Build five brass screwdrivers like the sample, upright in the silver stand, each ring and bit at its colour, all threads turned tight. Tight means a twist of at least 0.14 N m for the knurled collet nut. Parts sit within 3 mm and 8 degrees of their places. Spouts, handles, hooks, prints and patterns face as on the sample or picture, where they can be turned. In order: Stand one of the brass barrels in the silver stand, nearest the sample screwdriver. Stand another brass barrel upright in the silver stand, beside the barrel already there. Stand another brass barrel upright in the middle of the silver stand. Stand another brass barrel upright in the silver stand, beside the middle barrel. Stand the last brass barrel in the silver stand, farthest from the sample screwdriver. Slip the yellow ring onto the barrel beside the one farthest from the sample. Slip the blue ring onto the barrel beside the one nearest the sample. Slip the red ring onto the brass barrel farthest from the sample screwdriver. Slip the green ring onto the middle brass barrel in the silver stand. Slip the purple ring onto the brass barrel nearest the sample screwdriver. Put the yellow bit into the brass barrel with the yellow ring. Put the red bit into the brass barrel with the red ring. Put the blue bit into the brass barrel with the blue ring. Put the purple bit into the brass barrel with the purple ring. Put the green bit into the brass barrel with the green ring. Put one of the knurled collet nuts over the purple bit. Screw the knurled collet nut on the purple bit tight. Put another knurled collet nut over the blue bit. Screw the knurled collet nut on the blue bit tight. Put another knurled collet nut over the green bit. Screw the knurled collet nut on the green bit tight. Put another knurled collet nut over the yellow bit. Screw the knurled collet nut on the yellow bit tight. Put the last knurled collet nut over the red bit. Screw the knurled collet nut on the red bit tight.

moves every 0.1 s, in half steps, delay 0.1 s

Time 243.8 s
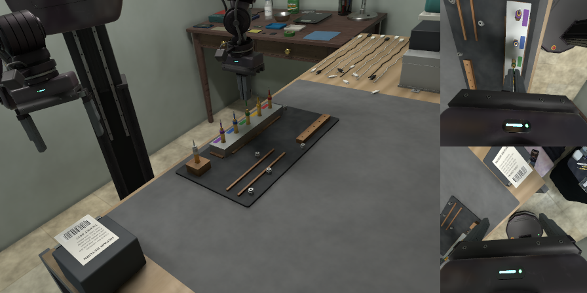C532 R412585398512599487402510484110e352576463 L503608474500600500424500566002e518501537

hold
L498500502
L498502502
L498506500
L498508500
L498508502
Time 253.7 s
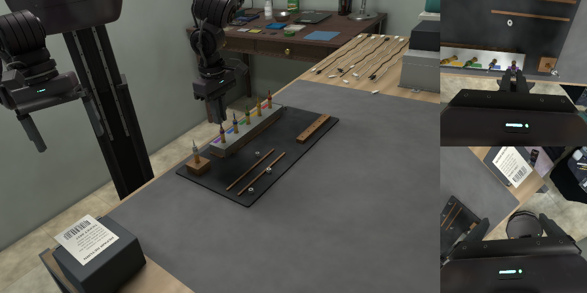C532 R412585398512599487402510484110e352576463 L484613453500600500435500424012e519523514

L496506502493500492500
L496506504489500487500
L496508504489500487500
L496508504489500487500
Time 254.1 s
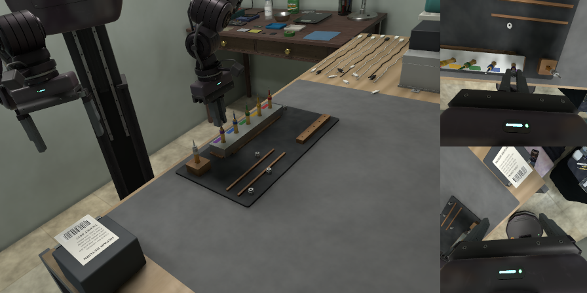C532 R412585398512599487402510484110e352576463 L484615453507600494435500424012e519523515

L498506502491500489500
L498506500
L500506500502500502500
L502502500507500508500
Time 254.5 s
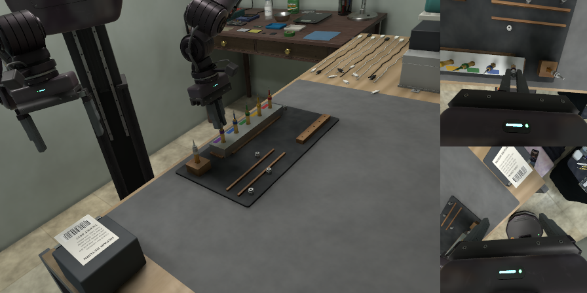C532 R412585398512599487402510484110e352576463 L484617453513599489435500424012e519524516

L502500498511500515500
L500498496513500515500
L500498498511500513500
L498502500506500506500
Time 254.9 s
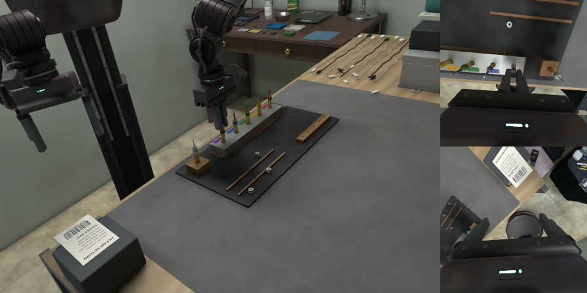C532 R412585398512599487402510484110e352576463 L485617453502600498435500424012e519524514

L498504502502500502500
L496506504
L496504504
hold
